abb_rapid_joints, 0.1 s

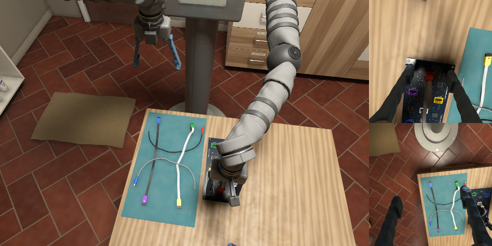R joints 102 38 -87 122 -115 115 -137, 400 -115 258, 0 0 -100, -6 100 0, 124. L joints 73 10 -70 40 95 -101 -122, 721 145 43, 9 0 -100, -2 -100 0, 70. Camera 996 59 843, -54 -7 -84, -14 99 0
T_ROB_R: MoveAbsJ [101.6,38.1,-86.5,122.4,-114.8,115.1,-136.6], vmax, fine, tool0;
T_ROB_R: g_MoveTo 124.0;
T_ROB_L: MoveAbsJ [72.9,9.9,-69.7,40.4,94.8,-100.5,-121.9], vmax, fine, tool0;
T_ROB_L: g_MoveTo 70.1;

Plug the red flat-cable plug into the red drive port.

T_ROB_L: MoveAbsJ [76.9,9.5,-70.5,39.3,100.8,-106.4,-119.7], vmax, fine, tool0;
